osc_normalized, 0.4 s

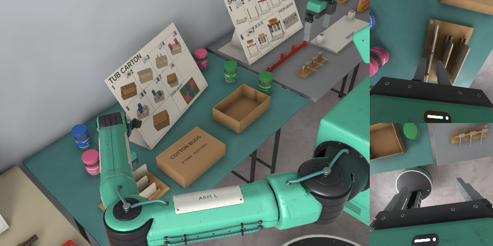R 449 -356 310, 0 0 -100, 0 -100 0, 110. L 621 396 83, -1 -1 -100, -100 -1 1, 24. Base. Camera -115 778 1028, 55 -48 -68, -70 -71 -7

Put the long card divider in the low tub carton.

[0.000, 0.000, 0.000, 0.000, 0.000, 0.000, -1.00, 0.002, -0.001, -0.166, 0.000, 0.000, 0.000, 0.56, 0.000, 0.000, 0.000]
